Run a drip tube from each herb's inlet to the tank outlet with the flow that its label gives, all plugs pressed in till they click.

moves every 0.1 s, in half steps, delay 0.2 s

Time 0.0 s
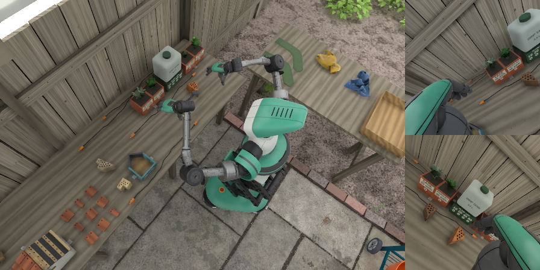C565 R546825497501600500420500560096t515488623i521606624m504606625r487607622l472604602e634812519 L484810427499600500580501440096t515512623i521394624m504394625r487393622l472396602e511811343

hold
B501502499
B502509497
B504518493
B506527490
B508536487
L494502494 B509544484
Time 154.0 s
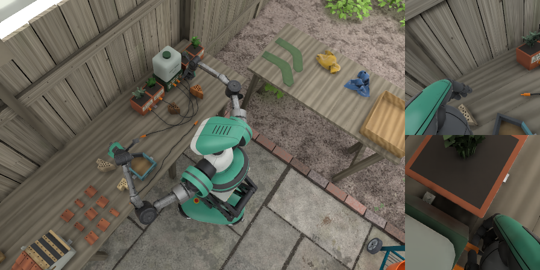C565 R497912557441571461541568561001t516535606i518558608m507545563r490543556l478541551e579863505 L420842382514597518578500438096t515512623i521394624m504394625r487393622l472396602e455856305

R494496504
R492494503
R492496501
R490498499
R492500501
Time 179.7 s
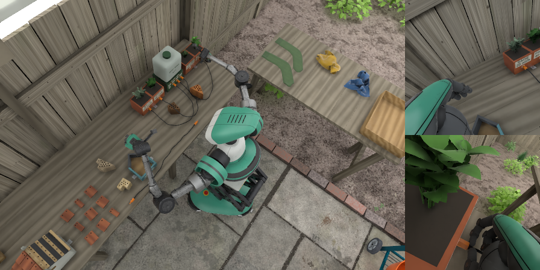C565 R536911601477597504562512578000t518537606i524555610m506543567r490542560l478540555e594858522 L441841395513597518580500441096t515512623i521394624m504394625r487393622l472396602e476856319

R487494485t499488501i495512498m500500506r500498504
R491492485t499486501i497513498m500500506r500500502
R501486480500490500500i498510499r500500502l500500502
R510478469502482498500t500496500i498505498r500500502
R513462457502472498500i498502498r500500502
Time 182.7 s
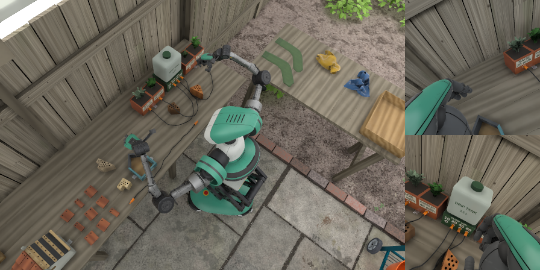C565 R529843527487597482420500560017t517524606i517570608m506543575r490540566l478539559e623845517 L439842395514597518581500441096t515512623i521394624m504394625r487393622l472396602e476856319

hold
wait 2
B500500499
B496499493
B489497481
B480495467
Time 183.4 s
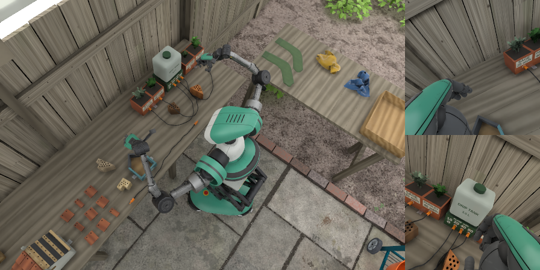C565 R529842527487597482420500560017t517524606i517570608m506543575r490540566l478539559e625845517 L439842396514597518580500440096t515512623i521394624m504394625r487393622l472396602e476856319

B472493454
B465492443
B460491434
B457491428
B455490425
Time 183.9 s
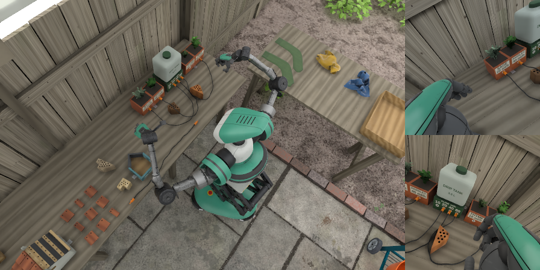C565 R563842529484597484430500571017t517524606i517570608m506543575r490540566l478539559e650845506 L454842413516597516570500429096t515512623i521394624m504394625r487393622l472396602e478856329

B455490424
B455491425
B458491429
B462492437
B469493447
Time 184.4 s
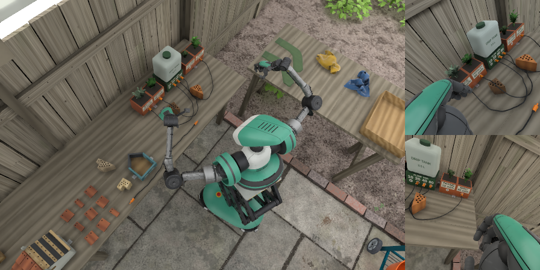C565 R629842517480597489454500589017t517524606i517570608m506543575r490540566l478539559e709845466 L490842438520597510546500411096t515512623i521394624m504394625r487393622l472396602e489856354

B475494458
B483495470
B491497485
hold
hold
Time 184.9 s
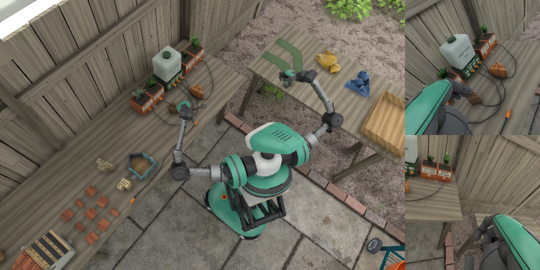C565 R657842505478597493467500594017t517524606i517570608m506543575r490540566l478539559e729845444 L509842446521597507533500406096t515512623i521394624m504394625r487393622l472396602e496856363

hold
hold
hold
hold
hold
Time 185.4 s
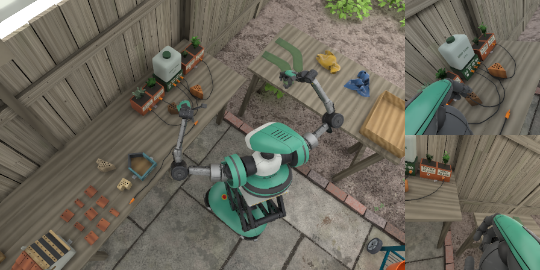C565 R657842505479597492467500594017t517524606i517570608m506543575r490540566l478539559e729845444 L508842446521597507533500406096t515512623i521394624m504394625r487393622l472396602e496856362

hold
Lm500502500
Li498500500m500519499r500511501l500502501
Li496500500m500544485r500542494l502524507
Li495500500m502556462r502564467l506554496
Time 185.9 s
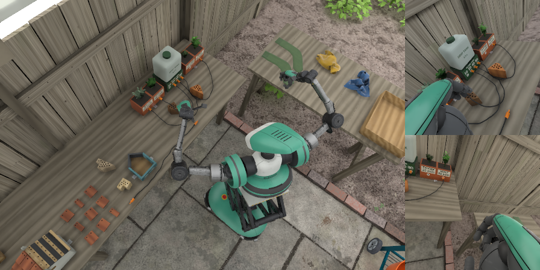C565 R656842505479597492467500594017t517524606i517570608m506543575r490540566l478539559e729845444 L508842446521597507533500406096t515512623i521394624m504398625r488395622l472396602e496856362

Lm502543456r503553448l507562468
Li498500500m502519467r502525453l504540454
Lm501505486l502513464
Lm500502493r500500492
Li500501500m500500495r500500497l501499494
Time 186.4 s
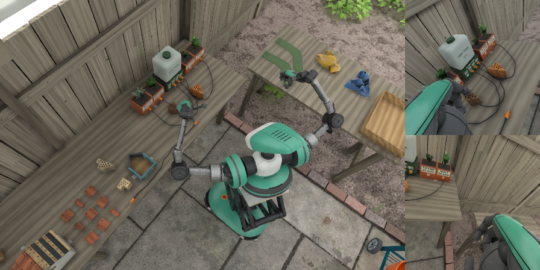C565 R656842505479597492467500594017t517524606i517570608m506543575r490540566l478539559e729845444 L508842446521597507533500406072t515512623i516395624m506456579r490460569l478462566e496856362

L502514502500496500500t500494501i499506501
L507536508500492500500t500489501i499511501l500500497
L509562515500486500500t500488501i500514499
L514584521500480500500t500489499i500514493
L516598523500476500500t500490494i500513486
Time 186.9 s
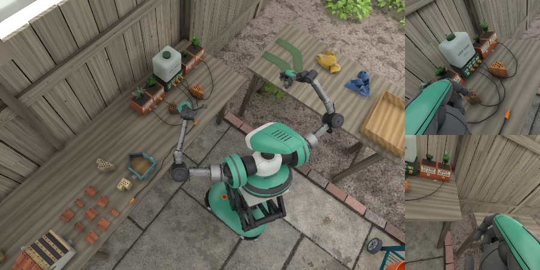C565 R656842505479597492467500594017t517524606i517570608m506543575r490540566l478539559e729845444 L509849448521597508539500408056t515502624i515406625m506456574r490460566l478461560e496858359

L516602523500474500500t500488486i501512484
L516600523500474500500t500489484i501510489
L516600523500476500500t501490487i502510495
L516600523500476500500t501489494i500503499
L516600523500476500500i500502500
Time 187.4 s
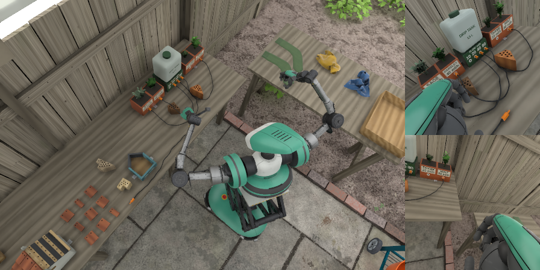C565 R656842505479597492467500594017t517524606i517570608m506543575r490540566l478539559e729845444 L513876455519597513558499419029t516485609i516426608m506456574r490460566l478461560e496862353

L516600523500476502500t500493498i501509497m500500499r500500498l501500499
L516600525500476502500t500501500i500503500m500501500r500500499l501500500
L516592525500476500500t501500500e496520532
L516580523502480500500t500500501m500500501r500500501
L513560519502484500500t500493498i501507498m500500499r500500499l500500499
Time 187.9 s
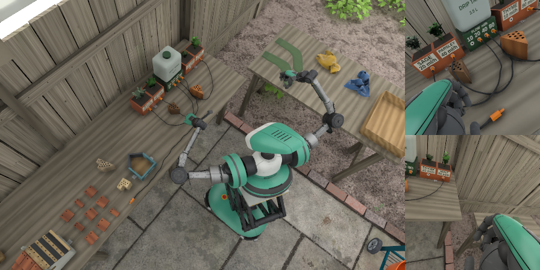C565 R656842505479597492467500594017t517524606i517570608m506543575r490540566l478539559e729845444 L517902461515598516575499434019t517478606i517432607m506457574r490460565l479461560e496867358

L511544513500488500500t501484494i503516493m500500497r500500497l500500497
L507524510t501500500i500499500m500500501r500499500l500499500
Lt500504502m500500502r500500501l500500501
Li498489504
Lt499504501r500500501
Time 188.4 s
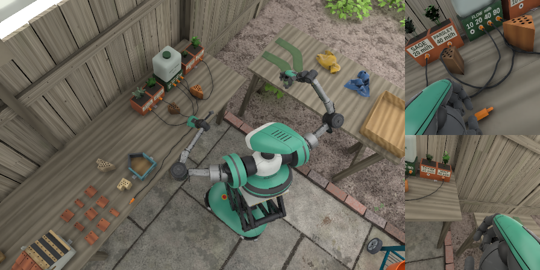C565 R656842505479597492467500594017t517524606i517570608m506543575r490540566l478539559e729845444 L520912465514597518580500440011t518472605i518435606m506457574r490460565l479461559e496871364

hold
Lt500501500
L500500500500498500500
L500504502
L500508502
L500510502
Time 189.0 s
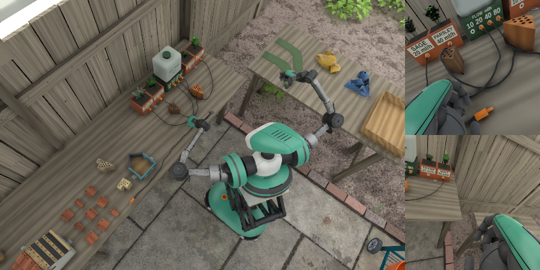C565 R656842505479597492467500594017t517524606i517570608m506543575r490540566l478539559e729845444 L519913465513597518581500441017t517476606i517430607m506457575r490460566l478461560e496871364

L500510502500498500500
L500510504
L500510504
L500510502500498500500
L500510502
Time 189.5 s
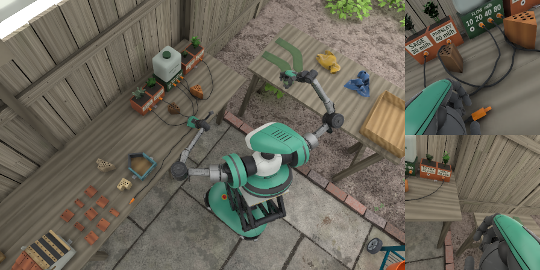C565 R656842505479597492467500594017t517524606i517570608m506543575r490540566l478539559e729845444 L520915466513597518581500442017t517476606i517430607m506457575r490460566l478461560e496872365

L500510502
L500510502
L500510502500498502500
L500510500
L500510500
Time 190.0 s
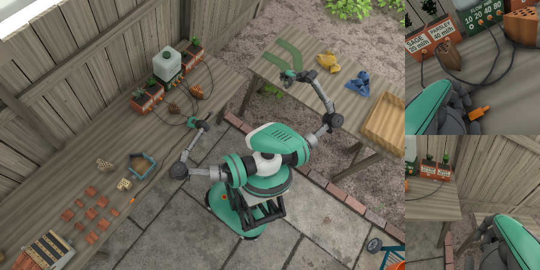C565 R656842505479597492467500594017t517524606i517570608m506543575r490540566l478539559e729845444 L519918467513597519582500443017t517476606i517430607m506457575r490460566l478461560e496873366

L500510500
L500510500
L500498500
hold
hold
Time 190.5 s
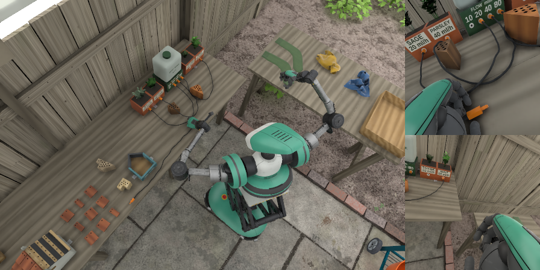C565 R657842505479597492467500594017t517524606i517570608m506543575r490540566l478539559e729845444 L519919467512597519582500443017t517475606i517430607m506457575r490460566l478461560e496874366

hold
hold
hold
L500498500t500495500i500505500
hold
L500496500
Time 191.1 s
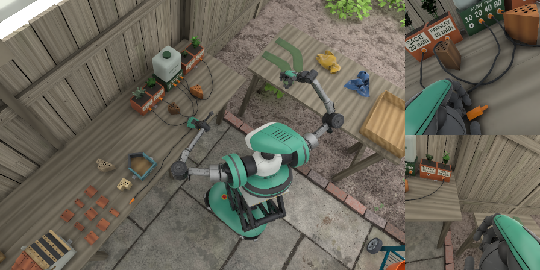C565 R656842505479597492467500594017t517524606i517570608m506543575r490540566l478539559e729845444 L519919467512597519582501443017t517476606i517430607m506457575r490460566l478461560e496874366

Li501505500
hold
Lt501499500i501505500
Lt500498500i500505500
Lt500497500i500505500
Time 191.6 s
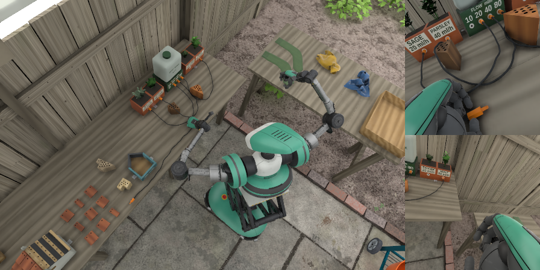C565 R656842505479597492467500594017t517524606i517570608m506543575r490540566l478539559e729845444 L519919467512597519582501443008t517471606i518438608m506457575r490460566l478461560e496873366

Lt500496500i500505500
Lt500496500i501505500
Lt501496497i501505497m500500499
Lt501495497i501506496m500500498r500500498l500500498
L500496500i501505497m500500497r500500497
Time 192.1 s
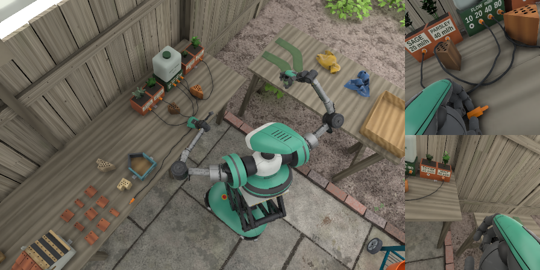C565 R656842505479597492467500594017t517524606i517570608m506543575r490540566l478539559e729845444 L519919467512597519582501443003t517468607i518442609m506457575r490460566l478461560e496873366

L500490500t500496499
L494474500t500496498i501505498
L488456499t500495498i501506497m500500499l501499499
L476430500
L464412501t500493497i501508496m500500499r500499499
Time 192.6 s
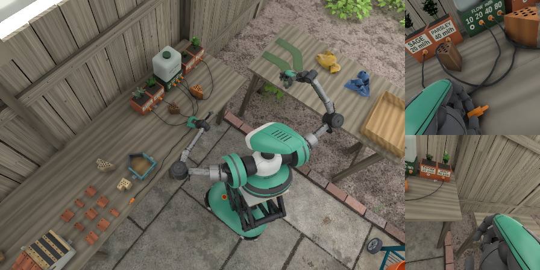C565 R656842505479597492467500594017t517524606i517570608m506543575r490540566l478539559e729845444 L519915467512597519582501443001t518466606i519443608m506457572r490460563l478461558e496872366

L454404501500500498500
L450410500t500492496i502509495m500500499l500500499
L458426499
L470446500500502500500t500491495i502510494m500499499r500500499
L484472499
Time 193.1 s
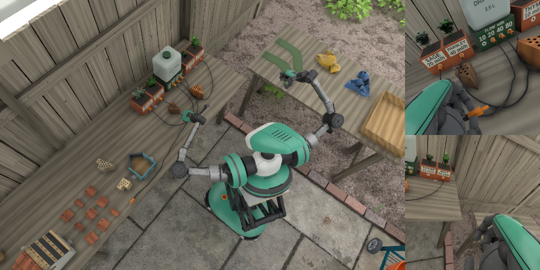C565 R656842505479597492467500594017t517524606i517570608m506543575r490540566l478539559e729845444 L508893467513597519582500443001t518466606i519443608m506457570r490459562l479460556e496867365

L494490500t501489495i502511494m500500499
Lt501489494i503512493r500500499l500500499
hold
Lt501487493i498512492m500500499
Li499513492
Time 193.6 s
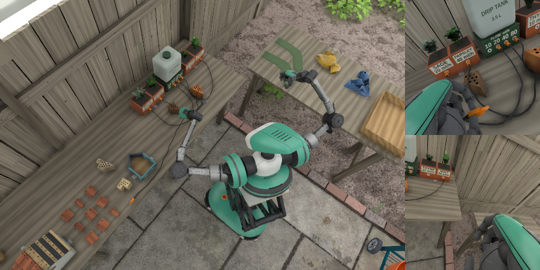C565 R656842505479597492467500594017t517524606i517570608m506543575r490540566l478539559e729845444 L505888467513597518582500442001t518466607i523444608m506456569r490459561l478460556e496867365

Lt502486492i500514491r500499499
Lm500500499l501500499
Lt502485492i503515490
hold
Lt502484491i503516489m500500499r500500499
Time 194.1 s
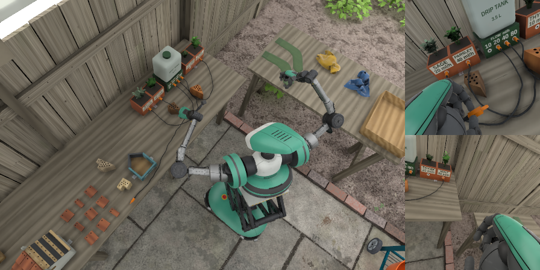C565 R656842505479597492467500594017t517524606i517570608m506543575r490540566l478539559e729845444 L505888467513597518582500442001t518466606i519443609m506456568r490459560l479460555e496867365

hold
Lt502483490i504517488m500499499l500499499
hold
Lt502482489i504518487m500500499r499499499
hold
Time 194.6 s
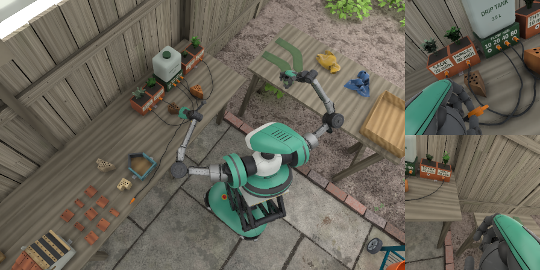C565 R656842505479597492467500594017t517524606i517570608m506543575r490540566l478539559e729845444 L505888467513597518582500442001t518466607i519444608m506456567r490459560l479460554e496867365

Lt502481488i504519486m500500499l500500499 B501499499
B505496496
Lt502480487r500500499 B511492492
Lt502479487i504520485m500500499 B517488489
L502502504498500500500 B522484485
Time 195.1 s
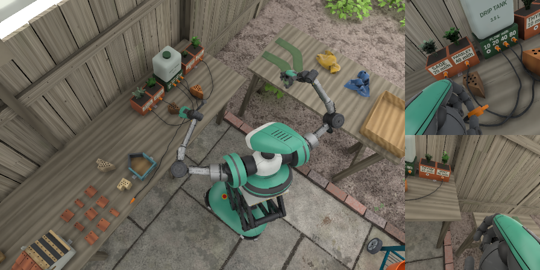C565 R659842507479597493468500595017t517524606i517570608m506543575r490540566l478539559e731845445 L507888470514597519581500442001t518466606i519444608m506456565r490458558l478459553e496867369

Lt502478486i504521484r500500499 B527481482
Lt502479486m500500499r500499499l500499499 B530478479
Lt502483490i504517488m500499498r500499498l500499498 B533475477
Lt501486492i503514490 B536473475
L502498502 B538472474
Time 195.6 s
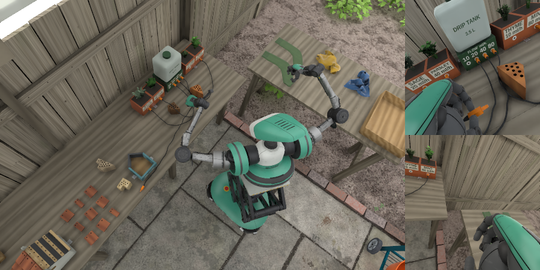C565 R674842522478597494475500597017t517524606i517570608m506543575r490540566l478539559e742845455 L520888496515597517577499436001t518466607i519444608m506456564r490457557l478458552e503867395

B539471473
B539470472
B538471473
B537472474
B535474475
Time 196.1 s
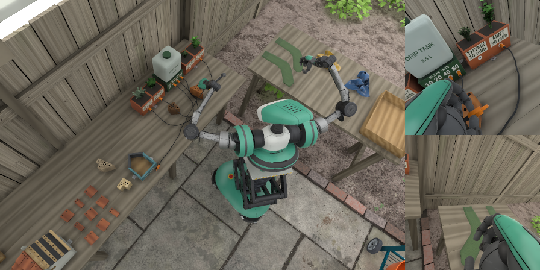C565 R699842541478597496484500599017t517524606i517570608m506543575r490540566l478539559e759845467 L543888530516597515570499429002t518466607i518444608m506455563r490457556l478458551e515867432

B532476477
B529479480
B525482483
B520486486
B514489490
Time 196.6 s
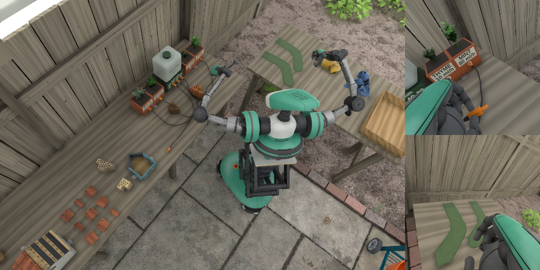C565 R719842555477597498492500600017t517524606i517570608m506543575r490540566l478539559e774845476 L563888556517598514564499423002t518466607i518444608m506455563r490457556l478458551e528867460

B509493494
hold
hold
hold
hold
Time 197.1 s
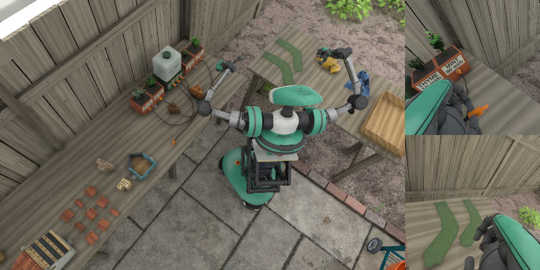C565 R725842558477597498494500600017t517524606i517570608m506543575r490540566l478539559e778845478 L569888562518597513563499422002t518466607i518444608m506455563r490457556l478458551e531867467

hold
hold
hold
hold
hold
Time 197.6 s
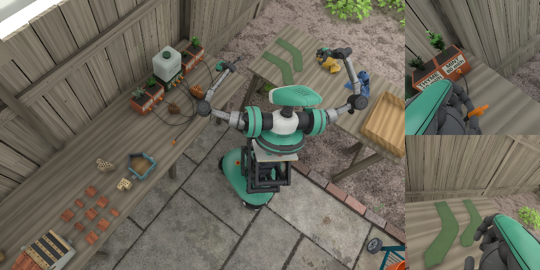C565 R725842558478597498494500600017t517524606i517570608m506543575r490540566l478539559e777845478 L569888562518597514563499422002t518466607i518444608m506455563r490457556l478458551e531867467

hold
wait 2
L492502501498492498500
L486504501496484496500
L478506502496474496500
L472506502496468494500
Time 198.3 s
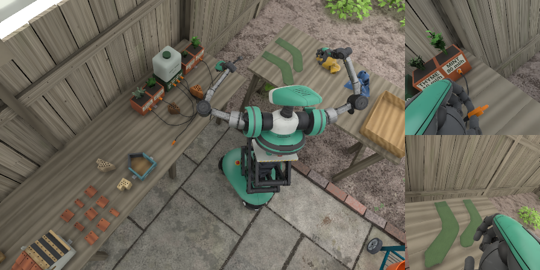C565 R725842557478597499494500600017t517524606i517570608m506543575r490540566l478539559e777845478 L568888562518597513566498425002t518466607i518444608m506455563r490457556l478458551e532867468

L468506502494466494500
L468508502494464494500
L470508502493464492500
L472508502495466492500
L470508502497466492500
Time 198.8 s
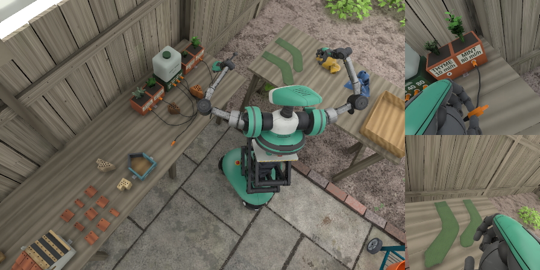C565 R725842557478597499494500600017t517524606i517570608m506543575r490540566l478539559e777845478 L560890563520597514585491447002t518466607i518444608m506455563r490457556l478458551e533868472

L470510502497464492500
L470510502495464492500
L472510502497466492500
L472510502497466492500
L472512502499466492500
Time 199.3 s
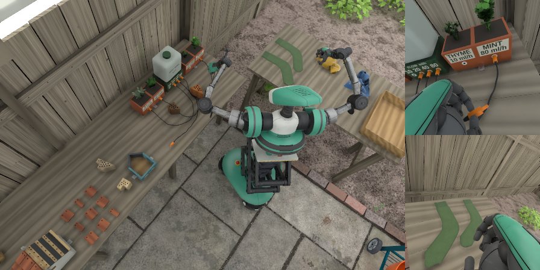C565 R725842557478597499494500600017t517524606i517570608m506543575r490540566l478539559e777845478 L552893564522596518596482477002t518466607i518444608m506455563r490457556l478458551e534869475

L472512504499466492500e505498510
L472512502499464490500
L474512502501464490500
L476516502501466492500
L476514504501466492500
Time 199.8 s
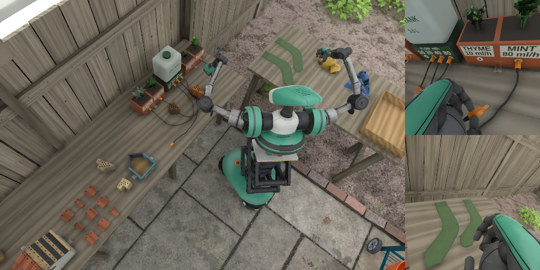C565 R725842557478597499494500600017t517524606i517570608m506543575r490540566l478539559e778845478 L545896565524594525596473509002t518466607i518444608m506455563r490457556l478458551e536869478

L474514502501466492500
L476516502503464492500
L476518502503464492500
L476520502503466492500t500486493i504515490
L478520502506466494500
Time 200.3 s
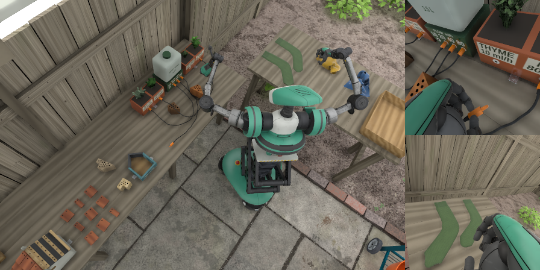C565 R725842557478597499494500600017t517524606i517570608m506543575r490540566l478539559e778845478 L539900567522591534586465537002t518466607i518444608m506455563r490457556l478458551e537871480

L480520501506464494500
L480522501506466494500
L482520503506470494500e500500502
L484518501504474496500
L488510501504480498500
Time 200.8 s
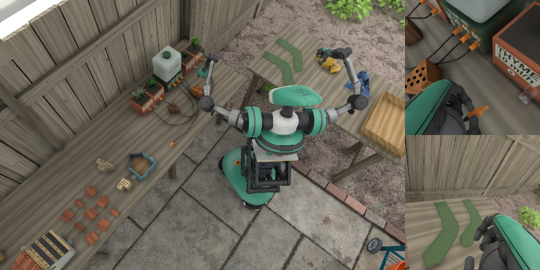C565 R725842557478597499494500600017t517524606i517570608m506543575r490540566l478539559e777845478 L533906568516588544568458560002t518466607i518444608m506455563r490457556l478458551e538873480

L494506500504488498500
L496504500502494498500
hold
hold
hold
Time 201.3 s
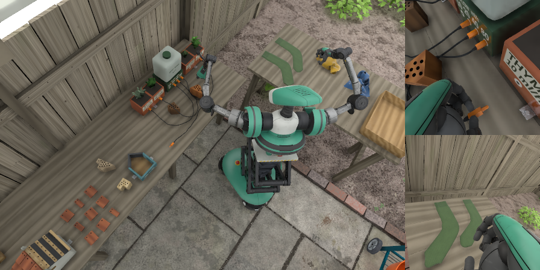C565 R725842557478597499494500600017t517524606i517570608m506543575r490540566l478539559e777845478 L530908568512587548558454567002t518466607i518444608m506455563r490457556l478458551e538873481

hold
hold
L485498509
L465498519500498502500
L452500527
L448504530
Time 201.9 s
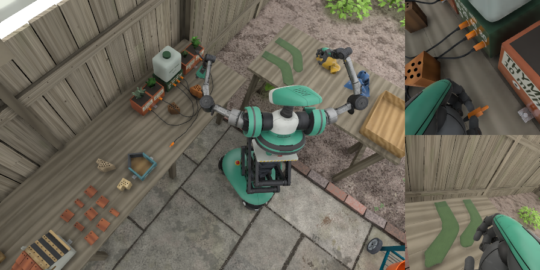C565 R725842557478597499494500600017t517524606i517570608m506543575r490540566l478539559e777845478 L527908570512587548558455568002t517466607i518444608m506455563r490457556l478458551e539873482

L456508525t501483490i504517488
L469508520t502480487i505519485
L481504515t502477485i505522483
L487500511t503476484i506523481
L490500507t502479487i505520485m500500499r500499499
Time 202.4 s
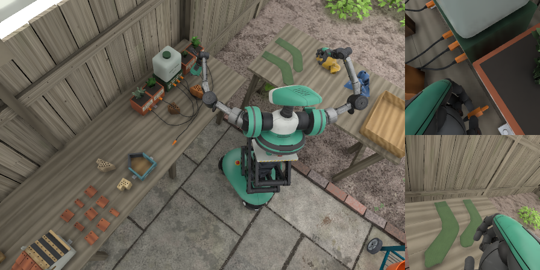C565 R725842558478597499494500600017t517524606i517570608m506543575r490540566l478539559e777845478 L517910577512587548558455568002t517466607i519444608m506455563r490457556l478458551e543872489

L492500505t501484490i504516488l500499499
L492498505t501486492i503514490
L492498505
Ll501501501
hold
